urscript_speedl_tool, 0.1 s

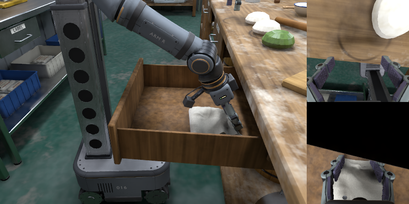R 222 416 553, 48 87 10, 10 6 -99, 67. L 355 225 1128, 0 100 0, 1 0 -100, 106. Camera 1079, -1 54 84, 100 3 0

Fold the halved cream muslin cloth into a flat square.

speedl(in_tool([-0.002, -0.014, 0.011, -0.06, -0.01, -0.03]), a=5) # right
rq_move(76) # right
speedl(in_tool([0.000, 0.000, 0.000, 0.00, 0.00, 0.00]), a=5) # left
rq_move(0) # left
